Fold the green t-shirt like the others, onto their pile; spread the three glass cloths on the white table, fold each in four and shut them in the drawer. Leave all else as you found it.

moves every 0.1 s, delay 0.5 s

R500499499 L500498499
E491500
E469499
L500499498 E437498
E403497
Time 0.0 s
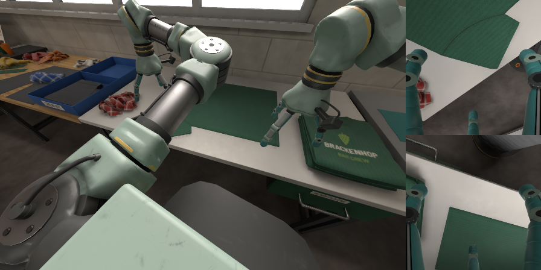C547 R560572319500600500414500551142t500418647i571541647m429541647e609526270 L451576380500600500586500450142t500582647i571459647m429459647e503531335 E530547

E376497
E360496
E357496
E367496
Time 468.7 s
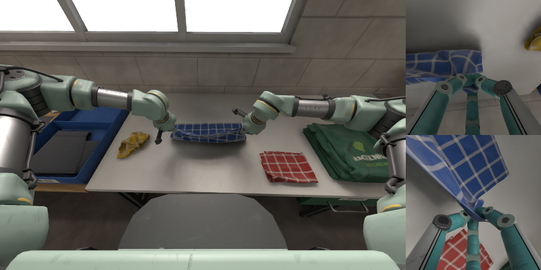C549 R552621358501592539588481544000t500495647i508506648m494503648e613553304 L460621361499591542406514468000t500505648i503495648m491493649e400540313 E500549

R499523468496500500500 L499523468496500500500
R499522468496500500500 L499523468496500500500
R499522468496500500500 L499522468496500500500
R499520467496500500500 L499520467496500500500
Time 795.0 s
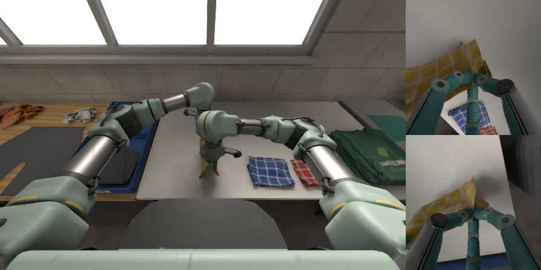C549 R511627326504599509425509434002t500492647i507506647m491505647e578579318 L502627366507599510480491598002t500507648i509495647m492494647e438571323 E500549

R517497518507485496500e511514491 L494497508505486494500
R516497519507485495500e510515491 L494497508505485494500
R516497519507484495500e510517490 L494496507505485494500
R516497520507485495500e510517489 L494496507505485493500
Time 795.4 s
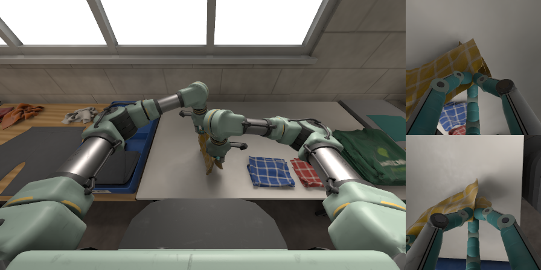C549 R517627331507598517437517424002t500491647i507506647m491505647e581580317 L501626369512598516465488593002t500506647i508495647m492494647e434572323 E500549

R516496521507485496500e509519488 L495496506505485493500
R515496521507485496500 L496496506505485494500
R515496521507484496500 L495497505504485494500
R515497522507484495500 L496497505504486494500
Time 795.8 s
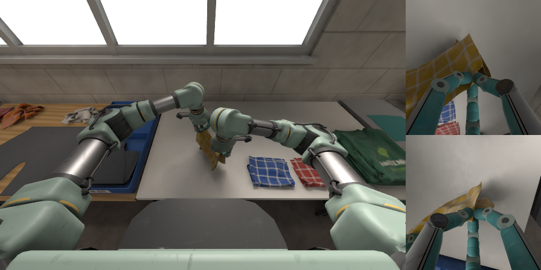C549 R522626338508597525452526416002t500491647i506506647m491505647e585582315 L499626372515596524450487586002t500506647i508495647m492494647e431573322 E500549

R515497522507485495500 L496497504505485494500
R514497523507485495500 L497497504505485494500
R514496523507485496500e502523485 L498496504505485494500
R514496523507485496500 L498496504505485493500
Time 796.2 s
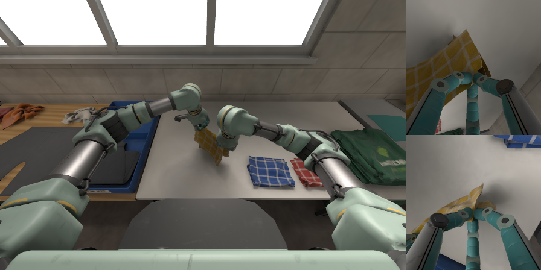C549 R527625345507594533468534411002t500491647i506506647m491505647e588587311 L498625375517593532435486575002t500506647i508495647m492493647e427574321 E500549

R514496524508485496500 L499496503505485493500
R513497524508485495500 L499497502505485494500
R512497525508485495500 L499497502505485494500
R512496525507484495500 L500497502505485494500
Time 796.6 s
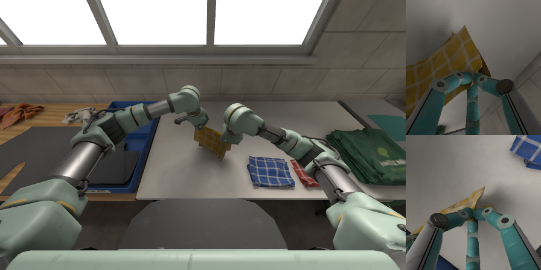C549 R531624353505591541486541410002t500491647i506506647m490504647e590593307 L497624377517590539423488563002t500506647i508495647m492493647e425576320 E500549

R512496526507484496500 L500497502505485494500
R511496526508484496500 L501496502504486494500
R510496526508485496500 L502496501504486494500
R510496526508485496500 L502496501505485494500
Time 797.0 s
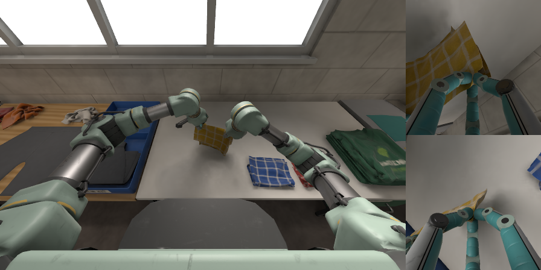C549 R535624361501587548503548413002t500491647i506506647m490504647e591599303 L497623379517587546413491548002t500506647i508495647m492493647e424578319 E500549

R509496526507485496500e504500498 L503497501505485494500
R508496523506487496500 L502497501504487495500
R506497518505490497500 L502498500503490496500
R504497511504494498500
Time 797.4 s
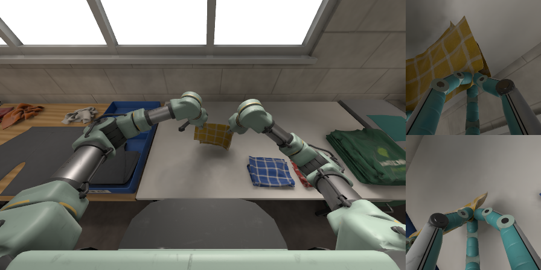C549 R538623370496584554521554418002t500491647i506506647m490504647e593600301 L497623380515583553406495533002t500506647i508495647m492493647e425579319 E500549

hold
hold
hold
hold
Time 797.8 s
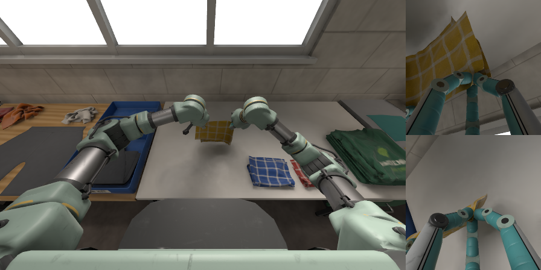C549 R540622378490580559535558427002t500491647i505506647m490504647e595600300 L498622381511580559402501518002t500506647i508495647m492493647e426581319 E500549

L498498499500500500500
hold
hold
hold
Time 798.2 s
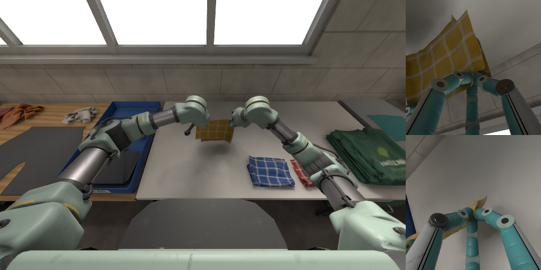C549 R541622381489579561539560430002t500491647i505506647m490504647e596600300 L499622381511579561401502514002t500506647i508495647m492493647e427582319 E500549

L499499498
hold
hold
hold
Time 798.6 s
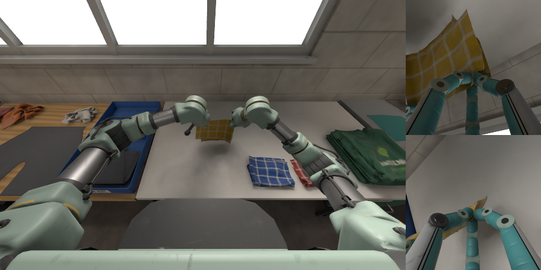C549 R541622381489579561539560430002t500491647i505506647m490504647e596600300 L499621381511579561401502514002t500506647i508495647m492493647e427582319 E500549

hold
hold
hold
hold
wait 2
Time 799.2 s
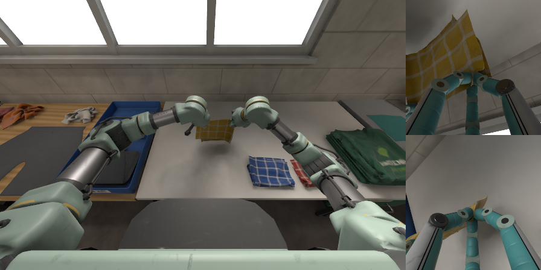C549 R541622381489579561539560430002t500491647i505506647m490504647e596600300 L499622381511579561401502514002t500506647i508495647m492493647e427582319 E500549

hold
R500503499 L498504499
R500509499 L498510498501500500500
R500519498501500500500 L498519497
R501525497502500500500 L498525496502500500500
R501528493503500501500 L498528493503500500500
R501527489504501501500 L498528489504501501500
R500522481 L498522481
R501515474503501500500 L498516474503502501500
R500510470e508514479 L498511469
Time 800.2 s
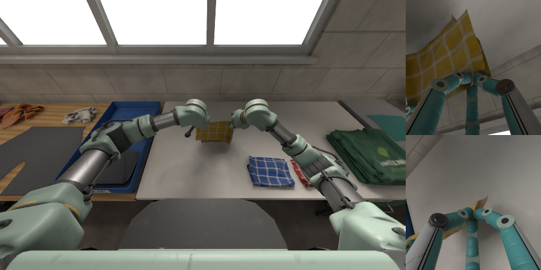C549 R541626381488578561539560430002t500491647i505506647m490504647e596601299 L499625381511578561401503514002t500506647i508495647m492493647e427584318 E500549

R500508467502500500500 L498509466502501501500
R500508467502500500500 L498509466502501501500
R501510468 L498510467
R501512469 L499513468501501501500
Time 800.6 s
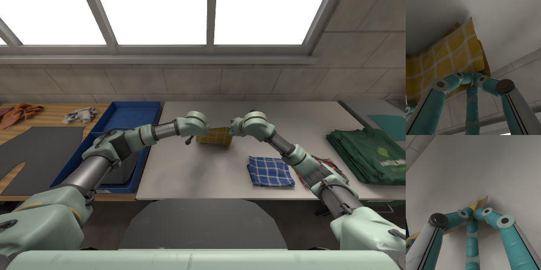C549 R541634377488576564539563432002t500491647i505506647m490504647e597607293 L498634377511576564401502515002t500506647i508495647m492493647e426590315 E500549

R501514470 L499515469
R501516471 L499518470
R500518472 L498519471
R500519472 L498519472
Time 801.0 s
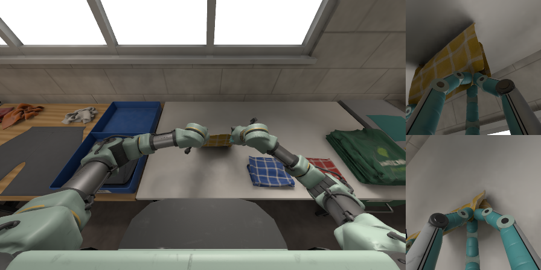C549 R541638366488575565539564434002t500491647i505506647m490504647e601612285 L498638366512574566401501516002t500506647i508495647m492493647e423597311 E500549

R500519472e504512477 L498519472e498514489
R501519472 L498519472499500501500
R501518472499501500500 L498519471498500501500
R501518473497501500500 L498519471497500501500
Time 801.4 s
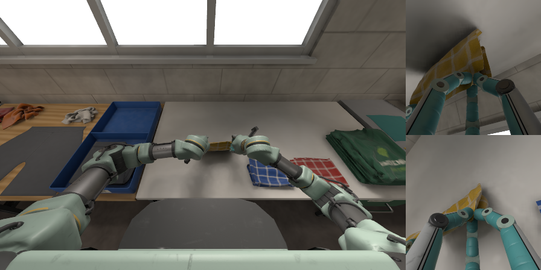C549 R541643358488575565539564434002t500491647i505506647m490504647e603614280 L499642358512574566401501517002t500506647i508495647m492493647e423601308 E500549

R500518473496501500500 L499519472496500501500
R500518473496501499500 L499519472496500502500
R500517473495501499500 L499518472495500502500
R500515475492500498500 L499515474491499502500
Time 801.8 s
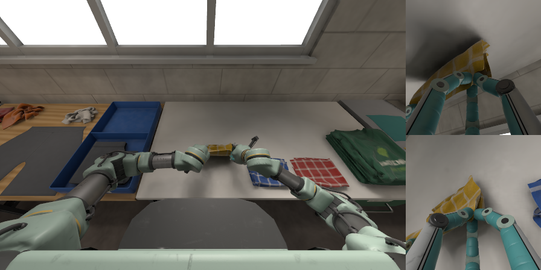C548 R541649350488575565539564434002t500491647i505506647m490504647e605618273 L499649350512574566401500517002t500506647i508495647m492493647e422606304 E500549

R500511478488500497500 L499512477487498502500
R500508482485500496500 L499509481484497502500
R500506484484501496500 L499507484483497502500e507497506
R500505485483501496500 L499506484483496502500e507495507
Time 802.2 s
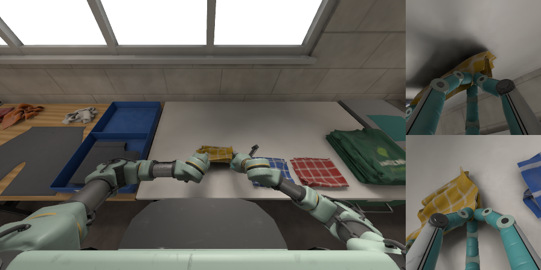C548 R541655341488577562539562431002t500491647i505506647m490504647e606620267 L499655341511577563401500517002t500506647i508495647m492493647e422611301 E500549

R500505484483501496500 L499505483483496502500
R500504480485501496500e493500510 L499504478485495501500
R500504475488501497500e495501504 L499504474487494501500
R500503475490501497500e497503500 L499504474490494501500
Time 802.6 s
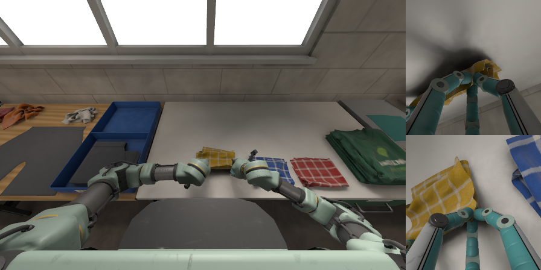C548 R541660334491585552541551424002t500491647i505506647m490504647e606621266 L498659334508585552401501514002t500506647i508495647m492493647e424614299 E500549

R500502478493501498500e499501500 L499502478492495500500
R501501486e499500501 L499501485
hold
hold
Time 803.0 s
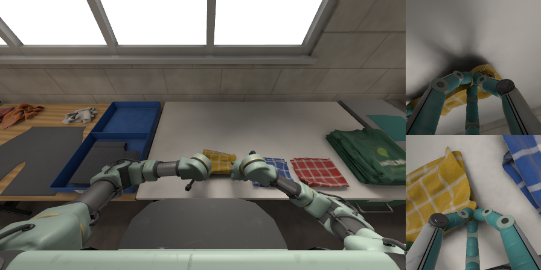C549 R541662328494593537542536416002t500492647i505506647m490504647e603620270 L499661328505593537400502509002t500506647i509495647m492493647e426613300 E500549

R500499498499500499500
hold
R500499499
hold
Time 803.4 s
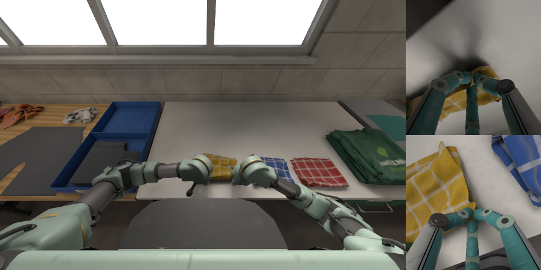C548 R541663322496595530542529414002t500492647i505506647m490504647e603621270 L499663322503595530400502503002t500506647i509495647m493493647e427614300 E500549

hold
hold
hold
hold
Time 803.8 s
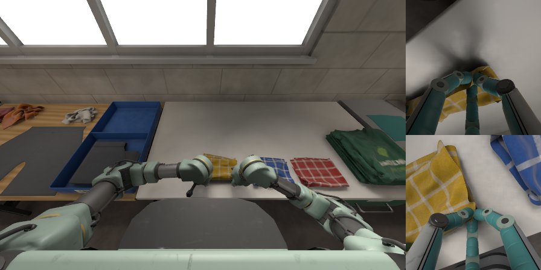C548 R541663321497596529543528414002t500492647i505506647m490504647e603621270 L499663322503596529400502503002t500506647i509495647m493493647e427614300 E500549

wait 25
R501499499 L498499498
R501499498t500518488i478485481m523489482 L498499497t500481487i475514481m522515482
Rt500499496i498496494m506499494 L497499497t500501495i495503493m503505493
R501499497t500481499i517507499m487509499 L497499496t500521499i514492499m485494499
R502499497t500477501i522510501m483513501 L497499496t500525500i519489500m480492500
Rt500478501i523512502m480514502 L497499496t500524501i521488502m479490502
R500499497t500491500i512507501m490507501 L498499496t500510500i511494501m489494501
R500499497t500498500i504502500m497502500 L498499497t500502500i503498500
R500498497 L498499497m500500501
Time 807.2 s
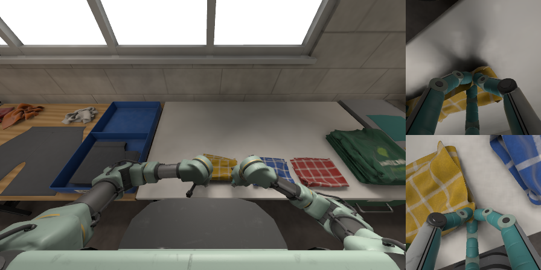C548 R541663321497596529543528414004t500489645i506505645m490504645e603621270 L498663321503596529400502503004t500508645i509495645m492492645e427614300 E500549

R500498497t500501500 L498499497
R501498497t500501500 L498499497
R501499497 L498499497
R501499497 L498499497
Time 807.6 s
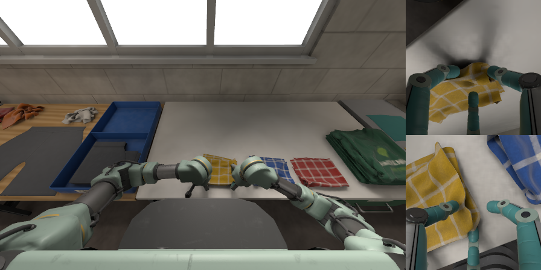C548 R542663320497596529542528414049t500467646i528516646m472517646e604621269 L498663320503596529400502503049t500533646i528484646m472484646e426614299 E500549

L498498497
R500498497 L498498497
R500498497 L497498496
R501497494 L494497494
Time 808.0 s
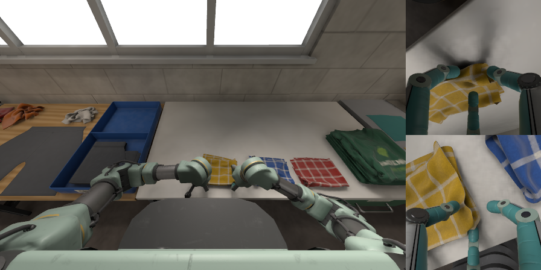C548 R542663320497596529542527414048t500468646i528516646m473516646e604620269 L497663320503596529400502503048t500532646i528484646m472484647e426614299 E500549

R502494491 L491496491
R503489489 L488491489
R503484489 L488486489
R503474493 L488475492
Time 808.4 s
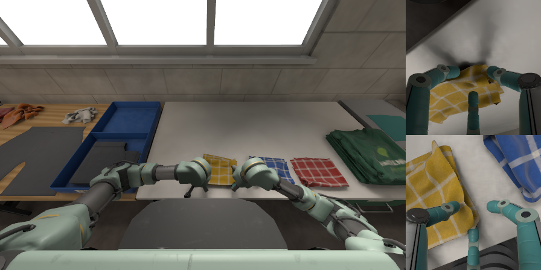C548 R543663319497596529542528414048t500468646i528516646m473516646e604620269 L497663319503596529400502503048t500532646i528484646m472484647e425614299 E500549

R504465498 L489465496
R508453506e510475527 L488452503
R512445512 L486443509
R517441517 L485440515
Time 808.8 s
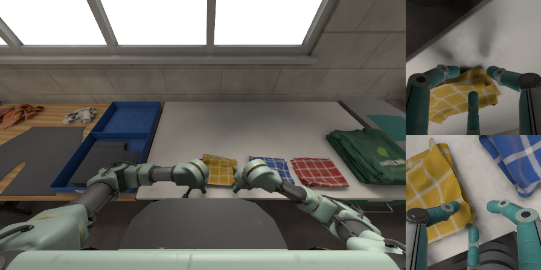C548 R543661317497596529542528414048t500468646i528516646m473516646e606620268 L494661317503596529400502503048t500532646i528484646m472484647e423614298 E500549

R518445519 L485444517e489450526
R514460514 L489460512e492465517
R508477507 L493477506e496482508
hold
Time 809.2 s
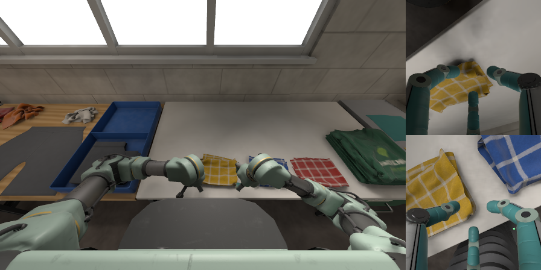C548 R546648318497596529542528414048t500468646i528516646m473516646e610612275 L490648317503596529400502503048t500532646i528484646m472484647e419604306 E500549

hold
hold
hold
R499499499
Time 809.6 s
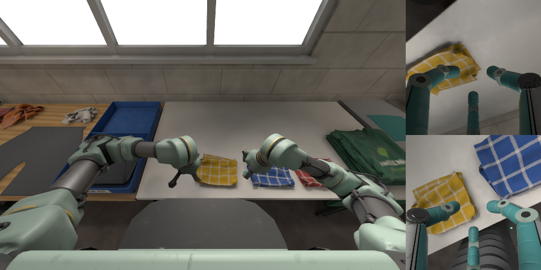C549 R551634322497596529542528414048t500468646i528516646m473516646e614601282 L486634321503596529400502503048t500532646i528484646m472484647e417592312 E500549

hold
R498499499 L499500499
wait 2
R499499499
hold
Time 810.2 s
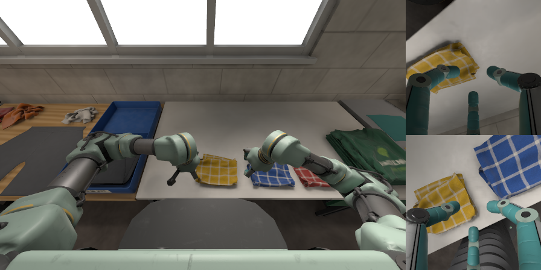C548 R551633323497596529542528414048t500468646i528516646m473516646e615599283 L486632321503596529400502503048t500532646i528484646m472484647e416590313 E500549

hold
L500500506499500498500
L500502514498500496500
L501506525497500492500
L502509534497501489500
L503512539496501486500e493535474
L505514541496501485500e498534476
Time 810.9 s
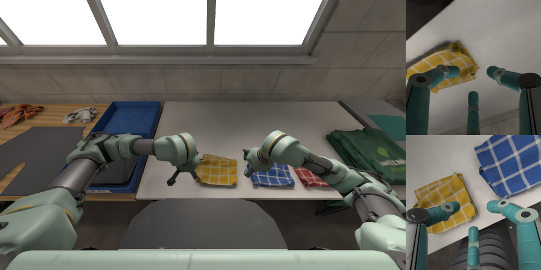C548 R551633323497596529542528414048t500468646i528516646m473516646e615599283 L486633322503596529400502503048t500532646i528484646m472484647e416590312 E500549

L507516541495500484500e503531478
L511518539495500483500
L515519537494501485500
L519521533492502488500
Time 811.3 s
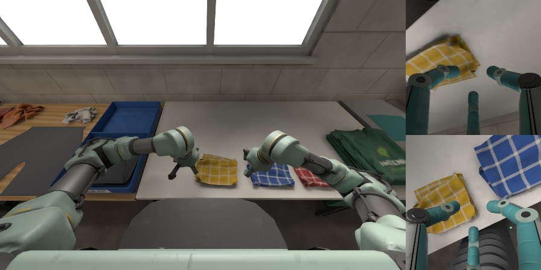C548 R551633323497596529542528414048t500468646i528516646m473516646e615599283 L487635328510596526400509503048t500532646i528484646m472484647e413596308 E500549

L524521530491502490500
L528522526491502492500
L531522522492502492500
L532521518492502493500
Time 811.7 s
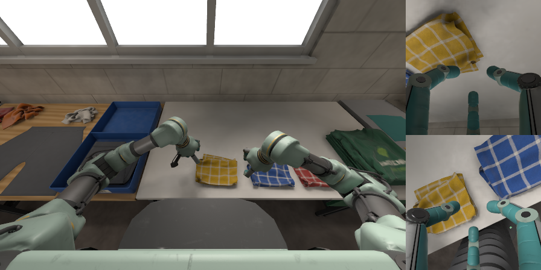C548 R551633323497596529542528414048t500468646i528516646m473516646e615600283 L490640341526595520403526503048t500532646i528484646m472484647e414606301 E500549

L529518513493501494500
L523515509495501496500
L514516505
L506518502
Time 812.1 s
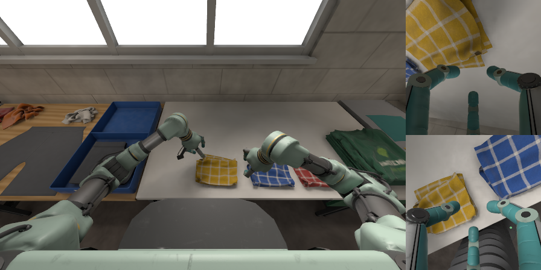C548 R551633323497596529542527414048t500468646i528516646m473516646e615600283 L497648352538592510407538502048t500532646i528484646m472484647e422609302 E500549

L501519500
L499517499
L500512498
L500509499
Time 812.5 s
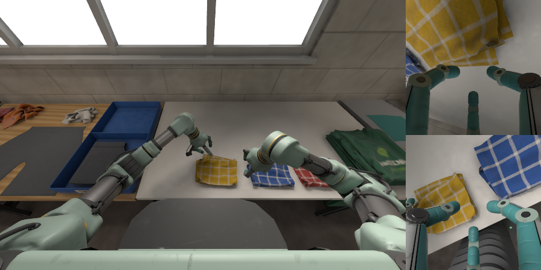C549 R551633323497596529542528414048t500468646i528516646m473516646e615600283 L507654357544590501410544500048t500532646i528484646m472484647e433610304 E500549

L499506499
L499504499
hold
hold
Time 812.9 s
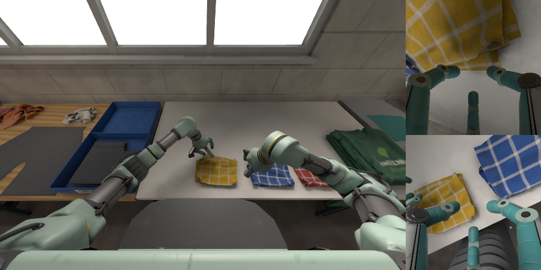C549 R551633323497596529542528414048t500468646i528516646m473516646e615600283 L508660358545589500411545500048t500532646i528484646m472484647e437611303 E500549

hold
hold
hold
L497499497
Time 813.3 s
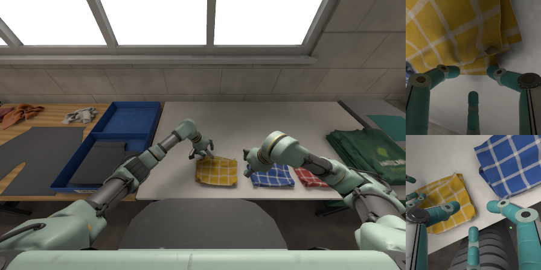C549 R551633323497596529542528414048t500468646i528516646m473516646e615600283 L508663358545589500411545500048t500532646i528484646m472484647e437612303 E500549

L496499495t500500501
L494499494
L494499494
L494499494
L495499494
L494499494t500502500
L494499493
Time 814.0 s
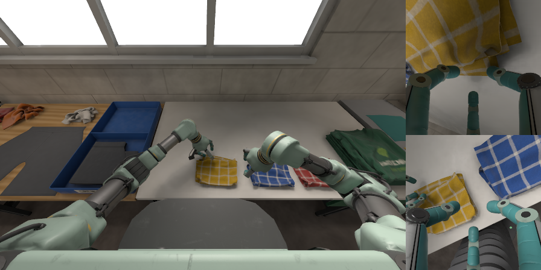C549 R551633323497596529542528414048t500468646i528516646m473516646e615600283 L508664357545589500411545500047t500531646i528484646m472484647e437613302 E500549

L494499493t500503500
L495499493e497505496
L495499494e498504496
L494499494t500502501
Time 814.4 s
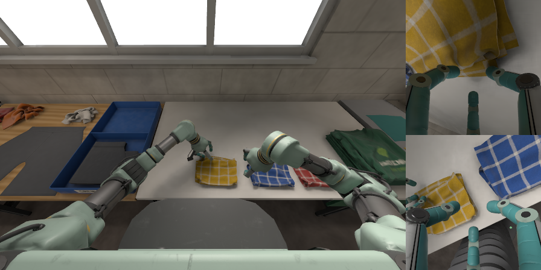C548 R551633323497596529542528414048t500468646i528516646m473516646e615600283 L507664356545589500411545500047t500530647i528484646m472484647e435614301 E500549

L494499494
L494499494
L496499495
hold
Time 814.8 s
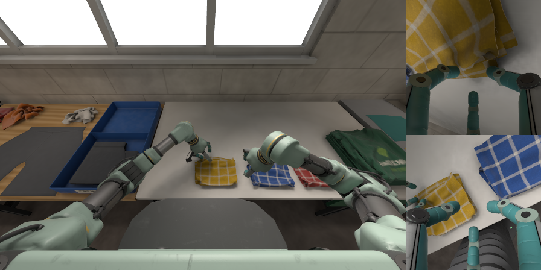C548 R551633323497596529542528414048t500468646i528516646m473516646e615600283 L505664354545589500411545500048t500531646i528484646m472484647e433614300 E500549

hold
hold
L499492499
L498485499
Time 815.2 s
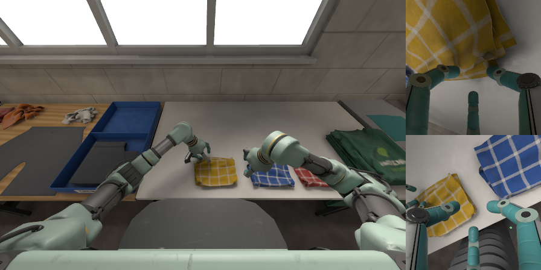C548 R551633323497596529542528414048t500468646i528516646m473516646e615600283 L504663352545589500411545500047t500531647i528484646m472484647e431615299 E500549

L494476497503500503500
L489471493505500507500t500499499
L483468489507500510500
L479468485507501510500
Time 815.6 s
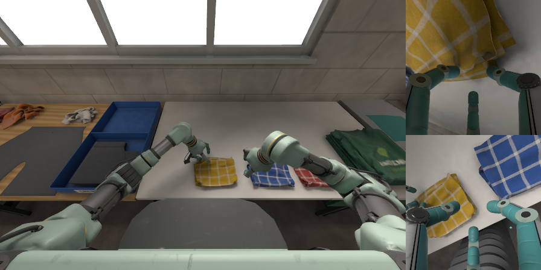C548 R551633323497596529542528414048t500468646i528516646m473516646e615600283 L503663352545590500410545500048t500531647i528484646m472484647e431616299 E500549

L476469483506501510500
L475470481505501510500
L474472480504501511500
L474474478503502512500
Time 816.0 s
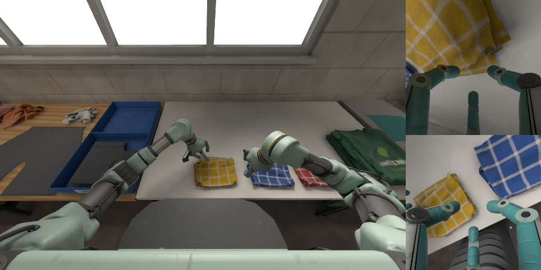C549 R551633323497596529542528414048t500468646i528516646m473516646e615600283 L500655350539592504408539502048t500532646i528484646m472484647e426612300 E500549

L473476477502503512500
L473478475502504511500e482477508
L472479474501503511500e481478506
L472481474501503510500e480477505
